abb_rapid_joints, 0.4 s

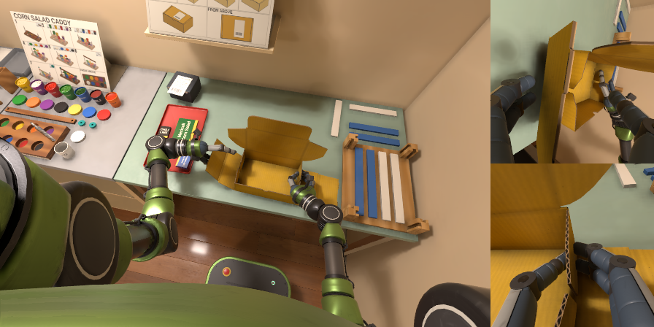R joints -3 -14 87 80 -45 16, 527 -111 34, 87 12 -47, 10 -99 -6, 0, tips 0 -6 145, 12 8 147, -12 9 146. L joints 26 8 70 91 -104 73, 509 186 98, 23 -78 -58, 5 -58 81, 91, tips 0 55 146, 12 -53 147, -12 -53 147. Torso joints 755. Base. Camera 93 14 891, 45 10 -89, 21 -98 0
T_ROB_R: MoveAbsJ [-2.8,-14.4,87.0,80.4,-45.1,15.8], vmax, fine, tool0;
T_ROB_R: g_MoveTo 0.0;
T_ROB_R: Set_thumb [0.0,-5.6,145.3];
T_ROB_R: Set_index [11.5,8.2,146.8];
T_ROB_R: Set_middle [-11.5,8.6,145.5];
T_ROB_L: MoveAbsJ [25.8,7.7,70.1,91.4,-104.2,73.2], vmax, fine, tool0;
T_ROB_L: g_MoveTo 91.0;
T_ROB_L: Set_thumb [0.0,54.8,145.6];
T_ROB_L: Set_index [11.5,-53.4,147.2];
T_ROB_L: Set_middle [-11.5,-53.3,147.1];
Set_torso [754.6];
Set_base [0.0,0.0,0.0];

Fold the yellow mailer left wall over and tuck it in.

T_ROB_R: MoveAbsJ [-2.7,-14.3,84.9,84.1,-44.8,10.1], vmax, fine, tool0;
T_ROB_R: Set_thumb [0.0,19.2,130.4];
T_ROB_R: Set_index [11.5,-10.9,136.7];
T_ROB_R: Set_middle [-11.5,-9.7,137.2];
T_ROB_L: MoveAbsJ [24.0,1.9,71.7,102.4,-98.3,67.3], vmax, fine, tool0;
T_ROB_L: g_MoveTo 95.0;
T_ROB_L: Set_thumb [0.0,56.8,145.6];
T_ROB_L: Set_index [11.5,-55.4,147.2];
T_ROB_L: Set_middle [-11.5,-55.3,147.1];
